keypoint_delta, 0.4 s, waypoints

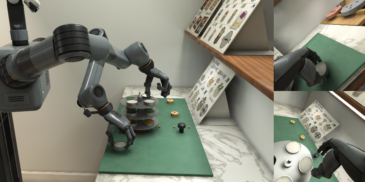R 85 362 1075, -2 100 0, 91 1 41, 56, tips 17 10 124, 27 83 124, 6 83 125, -13 41 62. L -67 516 923, 0 100 0, -98 0 18, 44, tips 17 -16 123, 26 -76 124, 6 -76 124, -13 -40 64. Base. Camera 561, 0 31 95, 100 0 0

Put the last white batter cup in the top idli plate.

R574554503505501486501499512t500500500i500500500m500500500r500499504 L497452516515500491487500507t502480496i499511498m500510498r500500495 B500500500
